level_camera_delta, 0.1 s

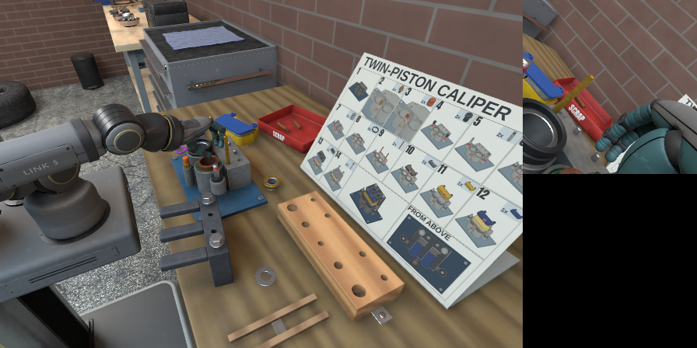R -115 348 541, 30 91 30, 64 -42 65, 20, tips 13 23 104, 20 55 105, 5 56 105. Base. Camera 457, -2 62 79, 100 3 0

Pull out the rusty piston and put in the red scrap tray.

R500515500500500500499t500500500i500499500m500500500 B500500500
